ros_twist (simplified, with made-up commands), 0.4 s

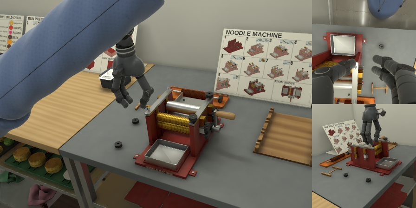R 416 -603 216, 0 -1 -100, 54 84 -1, 40, tips 0 -32 177, 15 31 178, -15 31 178. Base. Camera -506 -666 760, 85 -1 -52, -7 -99 -11

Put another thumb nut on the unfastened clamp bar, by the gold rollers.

twist: {linear: {x: 0.060, y: 0.150, z: -0.124}, angular: {x: 0.00, y: -0.01, z: 1.37}}
gripper: {position: 0.040}
thumb: {thumb_x: 0.000, thumb_y: 0.000, thumb_z: 0.000}
index: {index_x: 0.000, index_y: 0.000, index_z: 0.000}
middle: {middle_x: 0.000, middle_y: 0.000, middle_z: 0.000}
cmd_vel: {linear: {x: 0.000, y: 0.000}, angular: {z: 0.000}}
